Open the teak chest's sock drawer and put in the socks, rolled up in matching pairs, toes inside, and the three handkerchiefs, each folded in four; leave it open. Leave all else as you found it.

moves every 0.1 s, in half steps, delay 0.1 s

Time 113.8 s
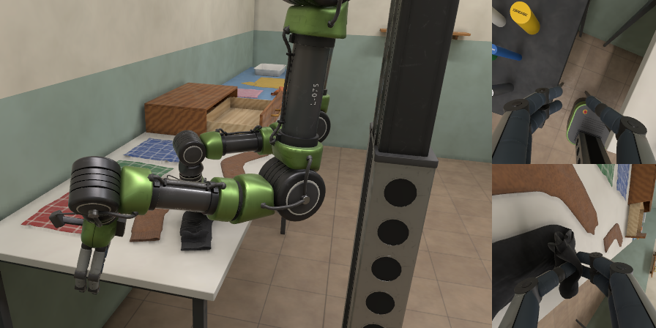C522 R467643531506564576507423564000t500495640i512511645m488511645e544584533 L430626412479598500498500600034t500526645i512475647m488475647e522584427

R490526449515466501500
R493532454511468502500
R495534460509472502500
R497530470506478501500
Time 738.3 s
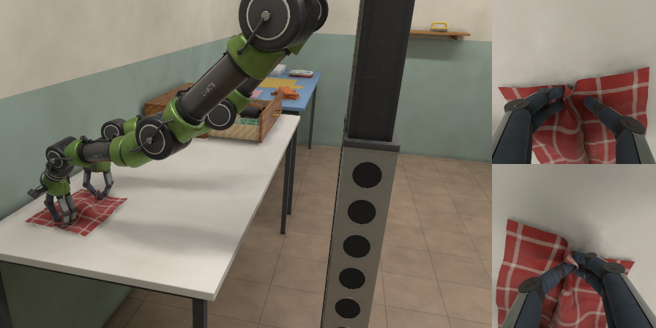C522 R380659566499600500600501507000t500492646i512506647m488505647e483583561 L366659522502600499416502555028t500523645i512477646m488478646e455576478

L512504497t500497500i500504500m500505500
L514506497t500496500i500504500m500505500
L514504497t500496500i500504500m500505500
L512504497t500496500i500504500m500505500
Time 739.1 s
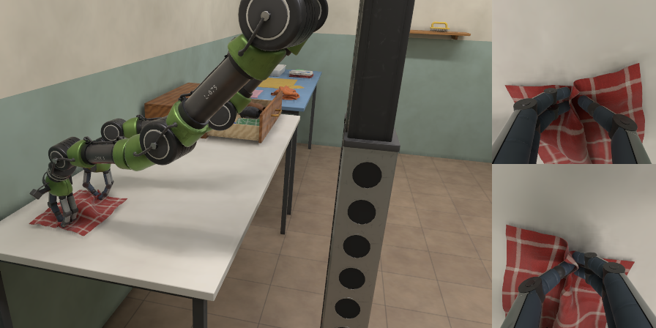C522 R380659566499600500600501507000t500492646i512506647m488505647e483583561 L368659522502600499416502555010t500514645i512487646m488489646e457578477

L514504497t500497501i500504501m500505501
Lt500497501i500504501
L512506497t500496500i500504500m500505500
Lt500495500i500506500m500506500
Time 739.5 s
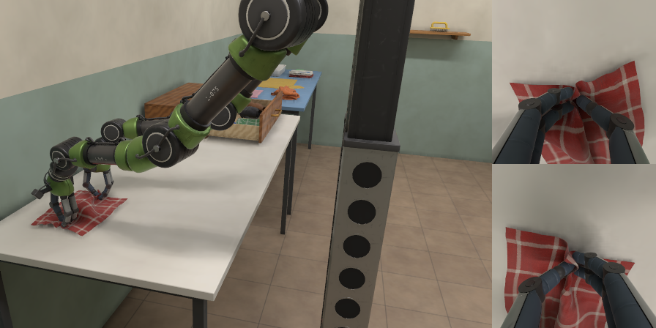C522 R380659566499600500600501507000t500492646i512506647m488505647e482583561 L369659522502600499416502555004t500512646i512490647m488494647e459580477

Lt500499499i500506499m500506499
L506506499i500506499
Li500507499
Lt500498499i500501499m500502499
Lt500494498i500503498m500505498
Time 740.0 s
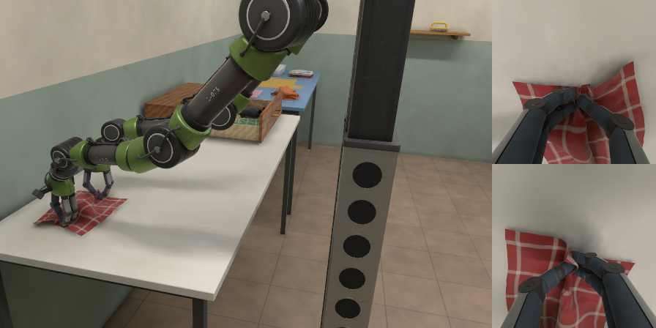C522 R380659566499600500600501507000t500492646i512506647m488505647e482583561 L370659522502600499416502555000t500513645i512496647m488498647e459580477

Lt500490496i500506496m500508496
Lt500488495i500508496m500509495
Lm500509496
L503504497
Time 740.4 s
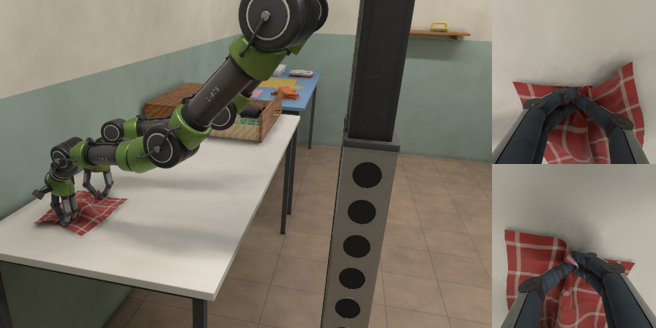C522 R380659566499600500600501507000t500492646i512506647m488505647e482583561 L370659522502600499416502555000t500511645i512496646m488498646e459580477

hold
Lt500490496
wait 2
R504496499500498498500 L503494497
R504484501500496498500 L503482497500502502500
R505466503500492498500 L505466497501504504500
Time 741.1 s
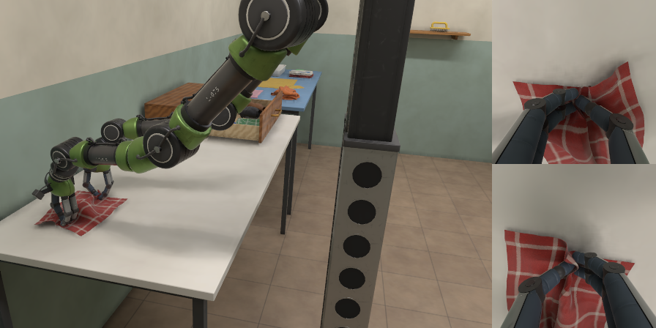C522 R381659565500600500600500508000t500492646i512506647m488505647e482583561 L370659522502600499416503555000t500510645i512498645m488498647e459580477

R505448505500490500500 L507448496501506506500
R511434502499490504500 L511436495504506507500
R514428499498492509500 L515428494506504509500
R522426497499496513500 L521426493509502510500
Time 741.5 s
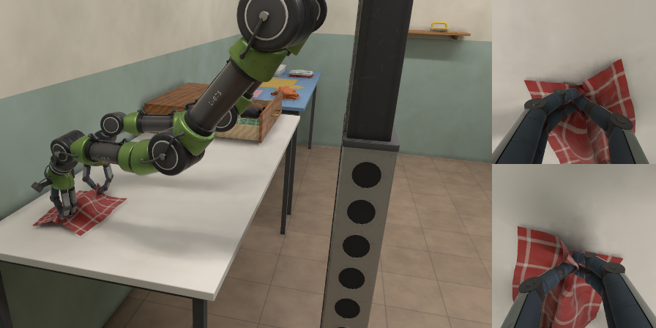C522 R381652566500600500599500513000t500492646i512506647m488505647e485585562 L370652521500600500418500557000t500510645i512498645m488498647e463584474

R527428493497498515500 L529428491509502512500
R535432492497500515500 L535432490510500514500
R541436490498500517500 L542436488510500514500
R549440488498500519500 L549440488510500516500
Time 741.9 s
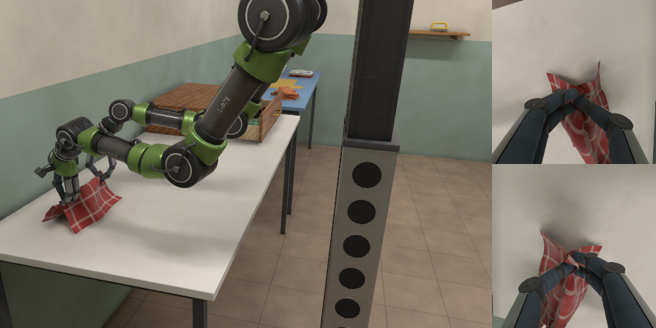C522 R385640565492600499599509514000t500492646i512506647m488505647e493590561 L374640520493600505419491558000t500510645i512498645m488498647e471590470

R554446487497500521500 L554444487512500518500
R560452485495500524500 L560452485513500519500
R564458484495500524500 L566458484515500519500
R568466484495500524500 L570464483515500519500
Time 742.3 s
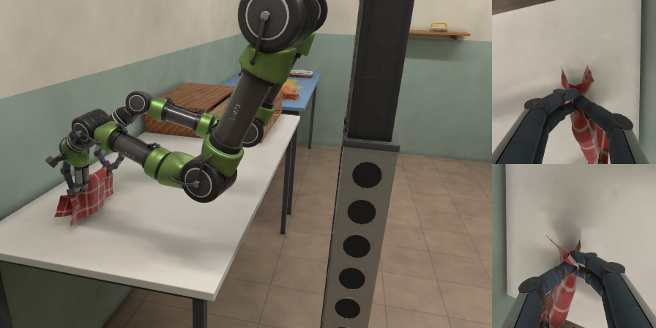C522 R393631563480598497597521514000t500492646i512506647m488505647e506597560 L382631518483598512420479557000t500510645i512498645m488498647e483597465

R572472483495500524500 L572470483515500519500
R574480482497500523500 L574478482513500519500
R576486482497500523500 L576488482513500519500
R576494482497500521500 L576496482512500518500
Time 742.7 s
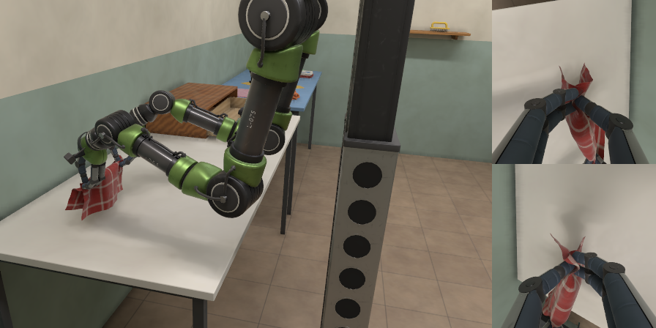C522 R404625561466594495593534513000t500492646i512506647m488505647e522602559 L393625516472594520423465554000t500510645i512498645m488498647e498601458

R576500482496500519500 L575502480512500514500
R572508485497500515500 L571506481509500512500
R564510484499500513500 L564510483507500511500
R551512488498500509500 L551512488506502509500
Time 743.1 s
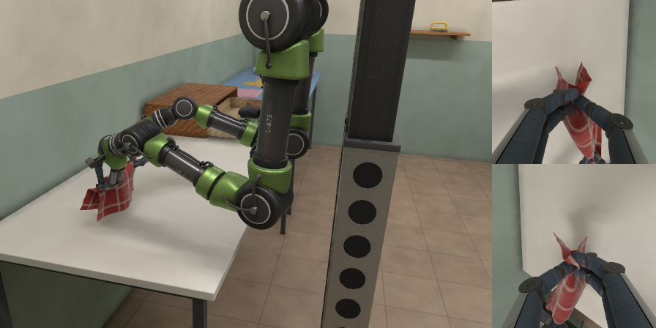C522 R416625558455589493588545513000t500492646i512506647m488505647e540603557 L405625513463589526427455551000t500510645i512498645m488498647e514603450

R539510491499500506500 L539510491
R523506494499500504500 L523506494503500503500
R512504497
hold
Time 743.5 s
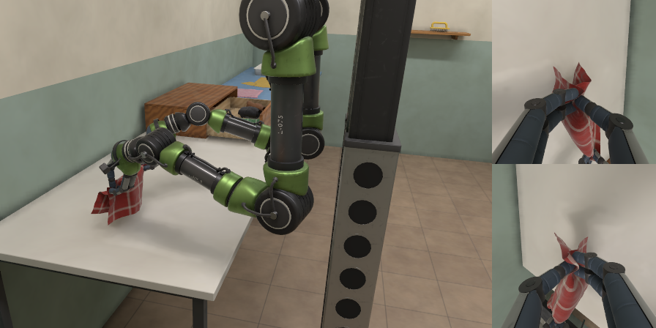C522 R423627556452587493586549512000t500492646i512506647m488505647e550603557 L412627511460587528429451551000t500510645i512498645m488498647e522603446

hold
hold
hold
hold
hold
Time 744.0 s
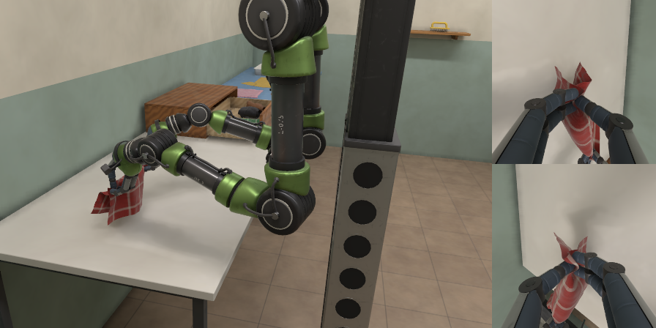C522 R423627556451587493586549512000t500492646i512506647m488505647e550603557 L413627511459587529429450550000t500510645i512498645m488498647e523603445

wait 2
R502504500500500498500 L502506500498500499500
R500512500501500496500 L500512500497500497500
R500520502502500491500 L500522500494500493500
R497528503502500489500 L496528501494500491500
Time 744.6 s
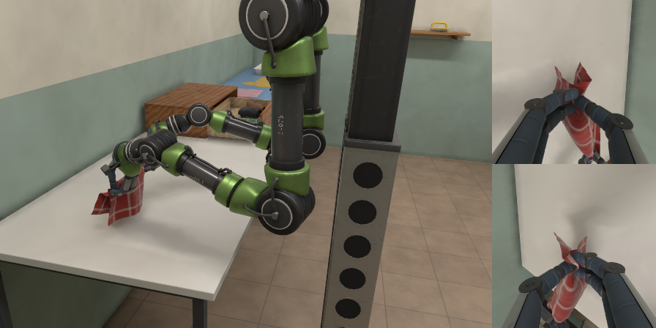C522 R423628556452587493587548512000t500492646i512506647m488505647e550603557 L413628511460587528429451551000t500510645i512498645m488498647e523603446

R494532501503500485500 L494532501493500487500
R490534502502500483500 L488534503490500486500
R481532505502500483500 L481530505490500486500
R473528507503500485500 L472528505490500486500
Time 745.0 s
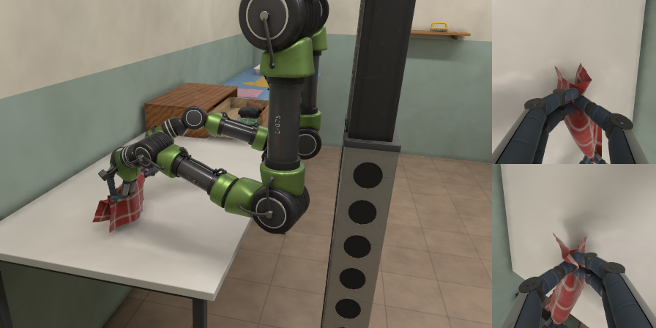C522 R422633556459591494590542513000t500492646i512506647m488505647e546603557 L412633511466591524426458552000t500510645i512498645m488498647e519603448

R465522508503500485500 L466524506491500488500
R463520509503500485500 L463520509491500490500
R461516509503500487500 L461518509491500490500
R461516509502500489500 L459514510494500491500
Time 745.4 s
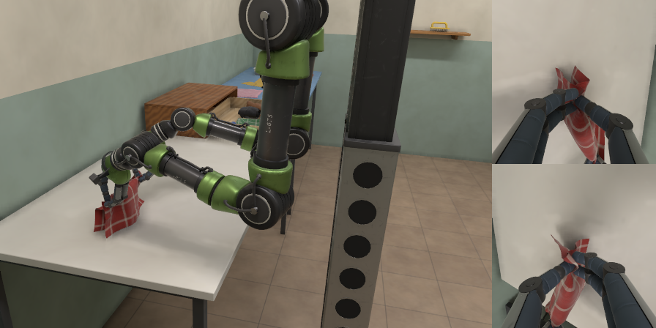C522 R417638558467594495593533513000t500492646i512506647m488505647e537603557 L406638512473594519423467555000t500510645i512498645m488498647e511603452

R459514510502500491500 L459512510494500493500
R459512510501500494500 L459510510497500495500
R461508509501500494500 L461510509497500495500
R465506508501500494500 L465508508497500495500
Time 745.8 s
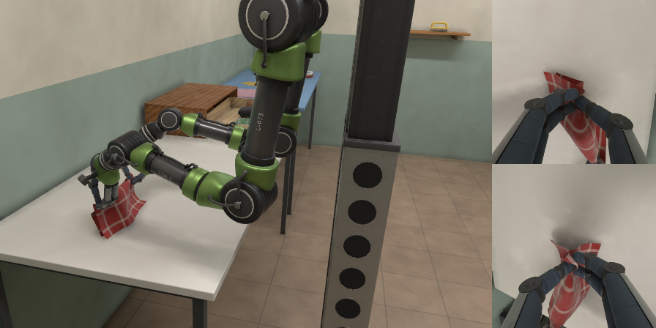C522 R410641559473596496595527514000t500492646i512506647m488505647e528602558 L399640514477596516422472556000t500510645i512498645m488498647e503602456

R471504507 L471504507
R479502505501500496500 L479502505497500497500
R488500503 L488500503
hold
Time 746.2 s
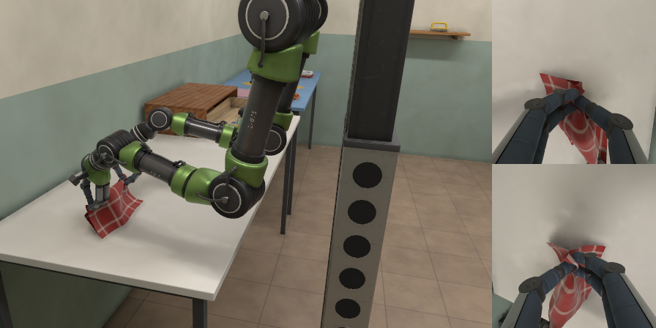C522 R405642561476597496596524514000t500492646i512506647m488505647e521601559 L394642515480597514421476556000t500510645i512498645m488498647e497601459

hold
hold
hold
R504492499501500498500 L502496500
R504486499502500493500 L502492500
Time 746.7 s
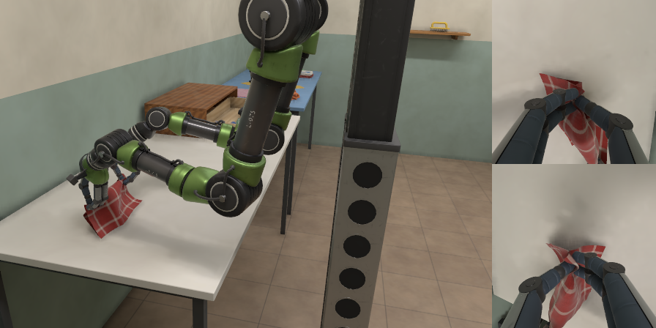C522 R404642561477597496596523514000t500492646i512506647m488505647e520601559 L393642515480597513421476556000t500510645i512498645m488498647e495601460

R505476497503500487500 L502486500
R505470495502500483500 L504482499
R507464494503500479500 L506476501
R509462496503500477500 L506474501
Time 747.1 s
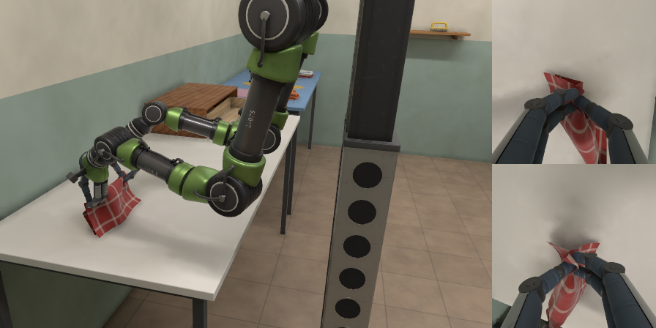C522 R405638560484599498598516514000t500492646i512506647m488505647e517600559 L393640515480597513421476556000t500510645i512498645m488498647e495601460

R509464496504500474500 L508474500500500498500
R509468496504500474500 L510474498
R509474494504500474500 L512474499
R511478495504498474500 L512476499498500499500
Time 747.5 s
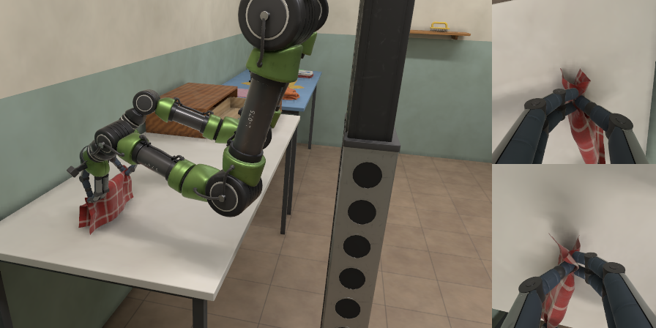C522 R406633560498600500599502514000t500492646i512506647m488505647e510598559 L394636515481597513421477556000t500510645i512498645m488498647e495601460

R511482495504498474500 L514476499
R511482495504498474500 L516476498
R511486495504498474500 L518476498500500498500
R511486495504496474500 L520480497
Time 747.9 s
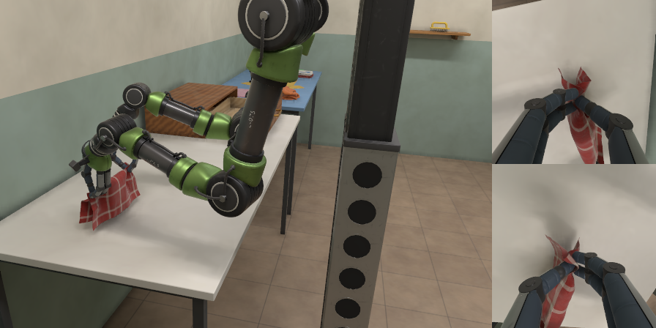C522 R408630559513599502598487515000t500492646i512506647m488505647e502595558 L396632515482598512421478557000t500510645i512498645m488498647e496601460

R511490495503496477500 L519482495500500498500
R511492495503496479500 L517486496
R509494496502498483500 L516488496
R508496498503498485500 L512490499
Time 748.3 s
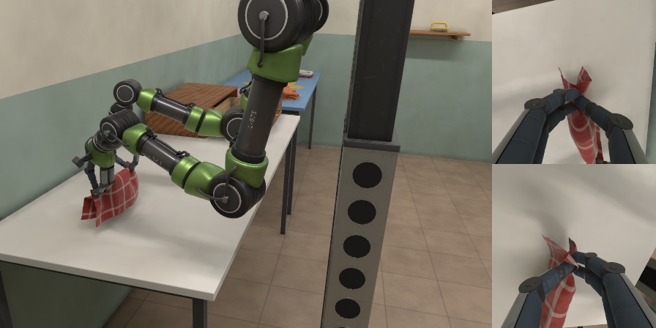C522 R410629558526596504595473517000t500492646i512506647m488505647e496592558 L399629515483598512420479557000t500510645i512498645m488498647e497601459

R504498499502500491500
L506496499
R502498500 L504498499
hold
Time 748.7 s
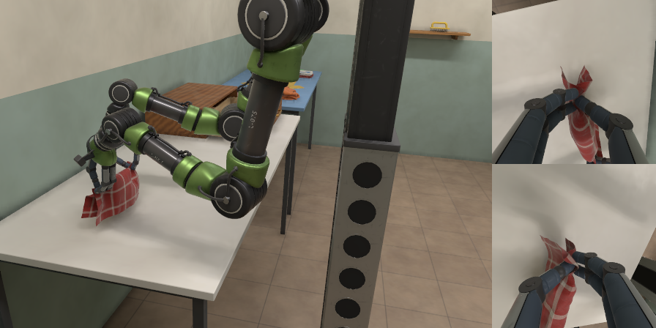C522 R411628558531595505593468517000t500492646i512506647m488505647e494591558 L400628514483598512420479557000t500510645i512498645m488498647e498601459

hold
hold
hold
hold
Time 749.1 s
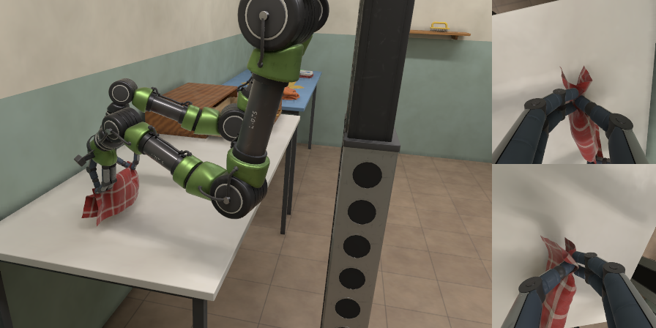C522 R411628558531595505593468517000t500492646i512506647m488505647e494591558 L401628514483598512420479557000t500510645i512498645m488498647e498601459

R502500501
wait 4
R506502499 L504502499498502499500
R510506498 L508508498497502497500
R516512496 L512514497494504493500
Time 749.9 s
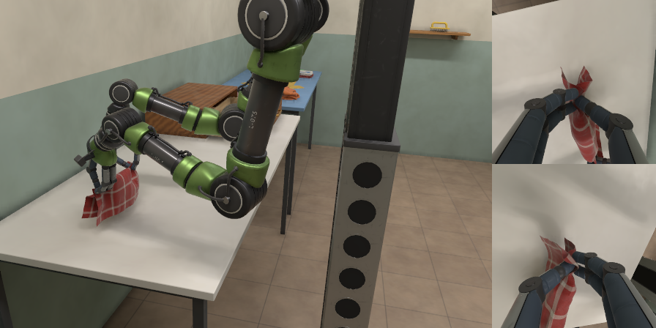C522 R411629558531595505593468517000t500492646i512506647m488505647e494591558 L401629514483598512420480557000t500510645i512498645m488498647e498601459

R519516495 L516518496494504491500
R527518493 L521518495493506489500
R531518492 L528518495491506490500
R535514492500498500500 L532516494491506490500
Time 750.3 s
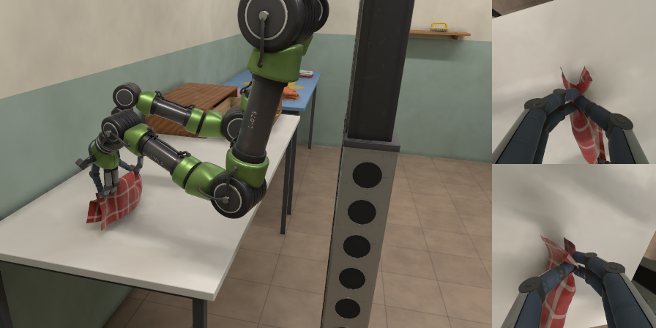C522 R414631558531595505593468517000t500492646i512506647m488505647e497592557 L403632514489599508421486560000t500510645i512498645m488498647e498601459

R537512491 L535516492491506490500
R539510491 L536514489491506488500
R539510491500498500500 L538514489491504488500
R539512491 L537512491491504490500
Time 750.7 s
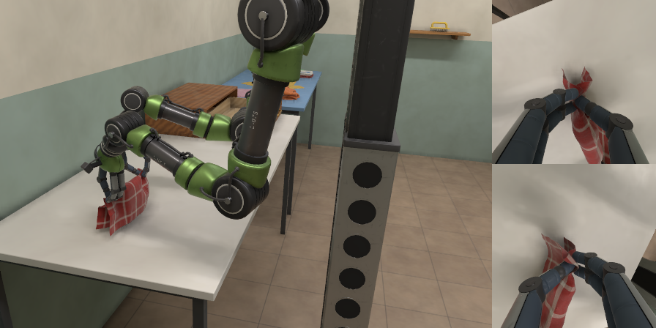C522 R420634556531595506593468518000t500492646i512506647m488505647e502595557 L409635512495600503423494563000t500510645i512498645m488498647e499602459

R537514493499498502500 L537514493494504491500
R535516493499498504500 L535516493495504495500
R535518493499498504500 L535518492497504497500
R533520492499498504500 L533518492
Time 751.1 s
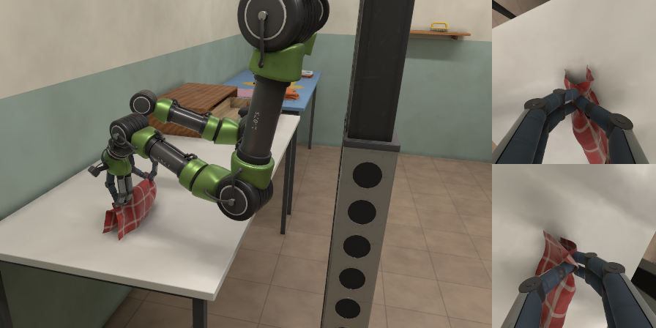C522 R426636555529595506594470519000t500492646i512506647m488505647e509598557 L415637511500600500424500565000t500510645i512498645m488498647e501602458

R529518493499498504500 L529518493
R521516495499498504500 L523516494500502500500
R516512496499498504500 L517512496
R510506498 L512506497
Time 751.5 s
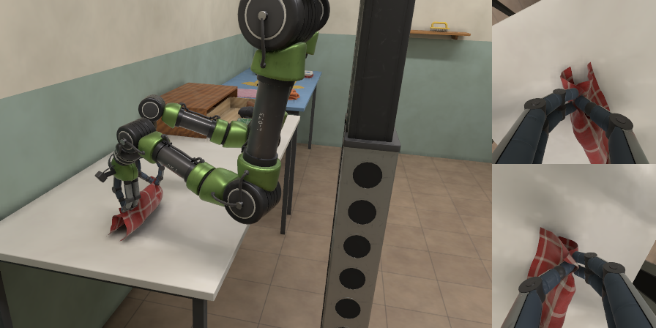C522 R430639554527596505594472520000t500492646i512506647m488505647e515600557 L419640510500600499425501566000t500510645i512498645m488498647e505603455

hold
hold
R502500500 L502500500
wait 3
R504500499499500504500 L502500500502500501500
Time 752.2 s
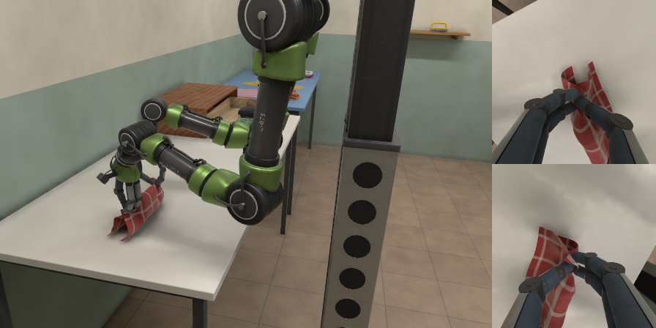C522 R431640554526596505594473521000t500492646i512506647m488505647e517600557 L420641509500600499425501566000t500510645i512498645m488498647e507603455

R506500499499500506500 L504500499503500503500
R508502500498500511500 L506500499506500507500
R508502500497500515500 L508500498506500509500
R510506500496500519500 L510504498509500510500
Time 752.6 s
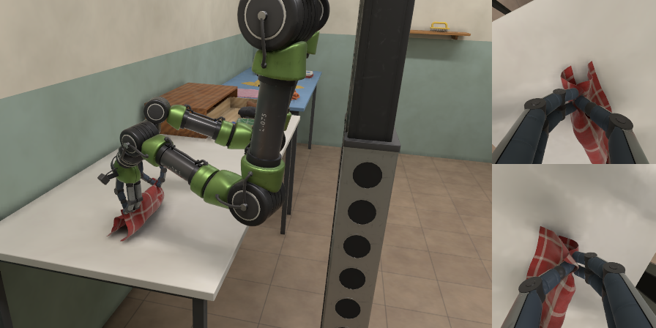C522 R431640554522597505595477521000t500492646i512506647m488505647e519601557 L421641509498600501425498566000t500510645i512498645m488498647e508603454

R512506499495500522500 L511506495509500510500
R512506499495500522500 L511506495511500512500
R512504499495500522500 L509504496511500512500
R512506497495500522500 L509504496511500512500
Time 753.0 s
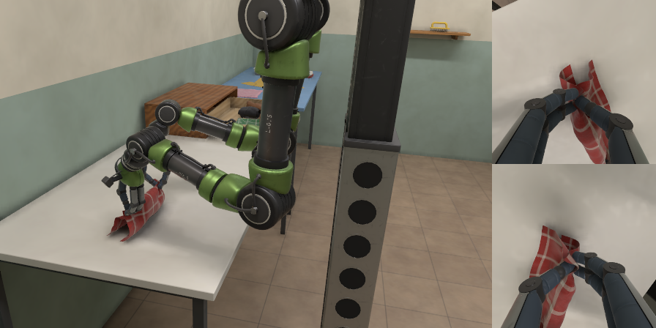C522 R433642554511599502597489521000t500492646i512506647m488505647e527602557 L422642509492599507425490566000t500510645i512498645m488498647e513603451

R512506497495500522500 L510504498511500512500
R512506497495500522500 L512504497509500512500
R512506499495500524500 L512506497509500512500
R512506499495500524500 L512506497509500512500
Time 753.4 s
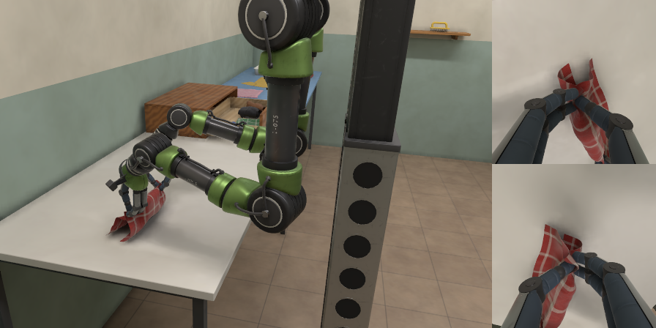C522 R434643553498600499598502521000t500492646i512506647m488505647e536603557 L423643509485598513426481565000t500510645i512498645m488498647e518603448

R512506499495500522500 L511506495511500512500
R512506499495500522500 L509504496511500512500
R512506499495500522500 L509504496511502512500
R512506499495498524500 L510504498511502512500
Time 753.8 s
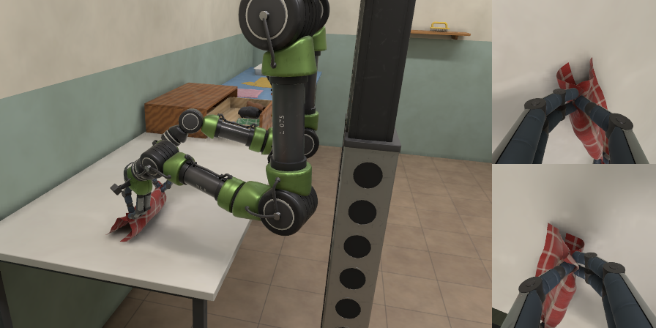C522 R435644553485599496597515521000t500493646i512506647m488505647e545603557 L424644508479596518428472563000t500510645i512498645m488498647e524603445

R512504499495498524500 L512504497511502512500
R512504499495498522500 L512504497511500512500
R512506499493498522500 L511504495509500512500
R512506497493498522500 L509504496509500512500
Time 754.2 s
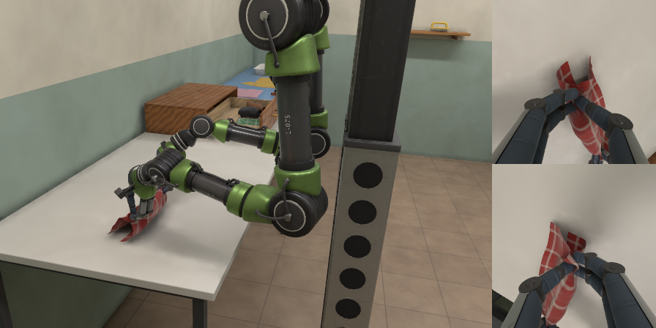C522 R437645553473596493593528522000t500493646i512506647m488505647e554602557 L426645508473593525431463562000t500510645i512498645m488498647e529602442

R512506499495498522500 L511506495509502512500
R512506497495498524500 L512506497511502512500
R512506499495498522500 L511506495511502512500
R512506499495500522500 L509504496511500512500
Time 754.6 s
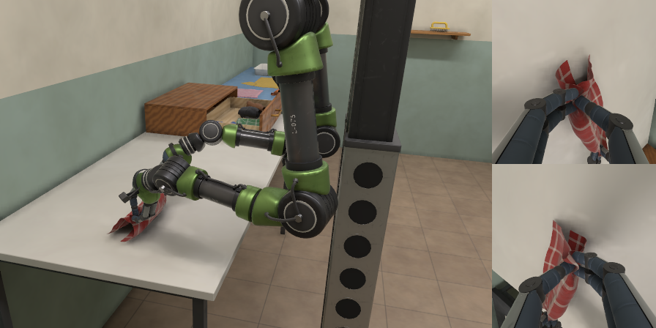C522 R438646552460591490589541522000t500493646i512506647m488505647e561601556 L427646508467589530434455560000t500510645i512498645m488498647e533601440

R510504500496500519500 L509504496509500510500
R508504500496500515500 L507504496506500509500
R506502501497500513500 L505502497505500505500
L503502497503500503500
